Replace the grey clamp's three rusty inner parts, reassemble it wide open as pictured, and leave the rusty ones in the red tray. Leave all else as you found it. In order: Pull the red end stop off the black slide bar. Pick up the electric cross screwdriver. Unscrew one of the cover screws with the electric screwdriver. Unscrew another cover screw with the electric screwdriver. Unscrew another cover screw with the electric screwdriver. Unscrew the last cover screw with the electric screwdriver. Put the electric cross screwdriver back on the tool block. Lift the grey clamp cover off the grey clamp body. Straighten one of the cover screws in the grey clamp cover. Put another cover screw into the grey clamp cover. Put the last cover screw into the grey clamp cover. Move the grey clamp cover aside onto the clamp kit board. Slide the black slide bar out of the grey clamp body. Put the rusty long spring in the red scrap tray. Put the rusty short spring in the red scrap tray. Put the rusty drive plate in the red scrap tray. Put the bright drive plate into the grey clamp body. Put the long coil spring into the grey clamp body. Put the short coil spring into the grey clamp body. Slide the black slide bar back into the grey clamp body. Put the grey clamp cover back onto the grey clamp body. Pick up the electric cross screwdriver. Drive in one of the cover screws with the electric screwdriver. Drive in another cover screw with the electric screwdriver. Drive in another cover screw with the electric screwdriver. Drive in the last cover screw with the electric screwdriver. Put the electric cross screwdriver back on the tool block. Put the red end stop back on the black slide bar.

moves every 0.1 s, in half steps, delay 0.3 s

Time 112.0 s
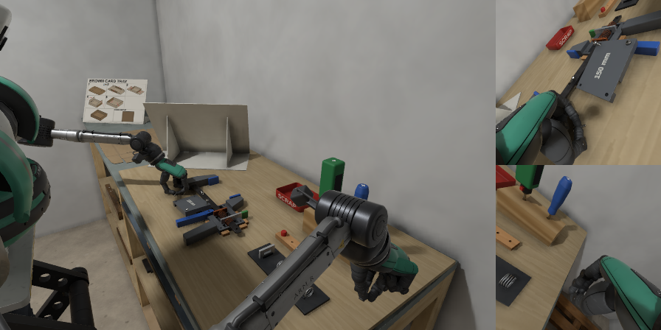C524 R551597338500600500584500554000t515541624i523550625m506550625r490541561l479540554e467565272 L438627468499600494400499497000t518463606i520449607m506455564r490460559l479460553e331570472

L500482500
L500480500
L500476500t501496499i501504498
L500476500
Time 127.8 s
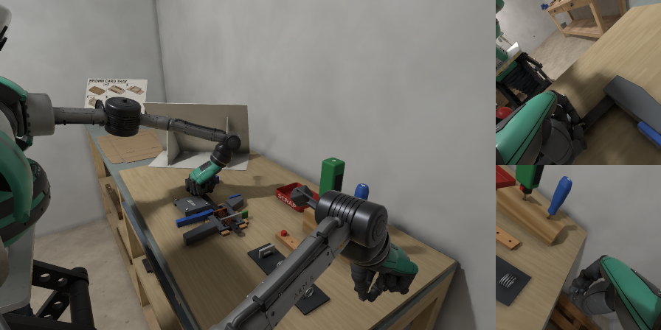C524 R551597338500600500584500554000t515541624i523550625m506550625r490541561l479540554e467565272 L462623462497600506595501533000t518461605i518440607m506457572r490459563l479461557e410553454

Lm500500497
Lr500499498l500499498
Lm500499498
Lt500499500i501503499r500499499
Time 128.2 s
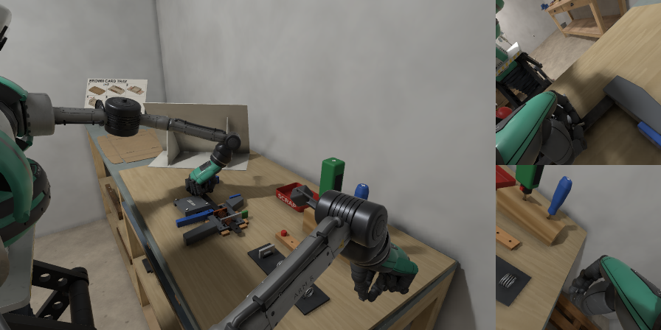C524 R551597338500600500584500554000t515541624i523550625m506550625r490541561l479540554e467565272 L462623462497600506595501533000t518461605i518440607m506456568r490460560l479460554e410553454

Lr499499499
Lm500500499
Lt500499500i500503499
hold
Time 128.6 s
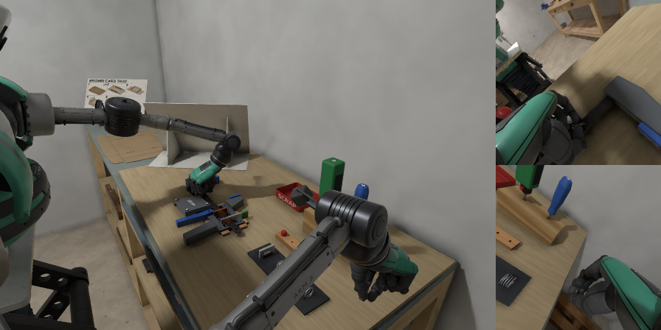C524 R551597338500600500584500554000t515541624i523550625m506550625r490541561l479540554e467565272 L462623462497600506595501533000t518460605i518440607m506456565r490459558l479459553e410553454

L500498500
L499496498i501503499
Lt500499500
Li501503499
